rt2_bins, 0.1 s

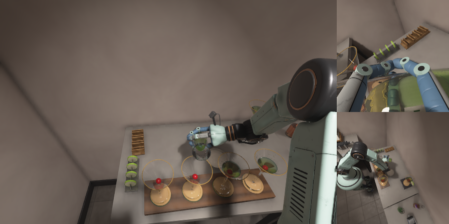R 465 79 227, 21 90 -37, 48 -43 -76, 5, tips 0 -3 144, 7 3 145, -18 10 141. Base. Camera 54 204 751, 75 -6 -66, -8 -100 0

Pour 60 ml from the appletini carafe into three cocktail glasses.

0 128 129 127 126 121 128 226 128 128 128 128 128 128 128 128 128 128 128 128
